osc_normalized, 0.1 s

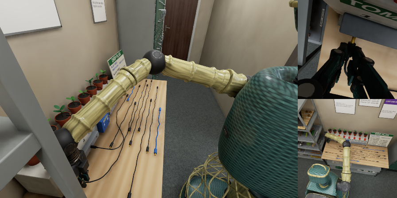R 784 269 70, 0 0 -100, 4 -100 0, 12. Base. Camera 488 494 652, 13 -82 -55, -98 -17 3

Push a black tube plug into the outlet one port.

[0.030, 0.000, 0.001, 0.000, 0.000, 0.000, 1.00, 0.000, 0.000, 0.000]
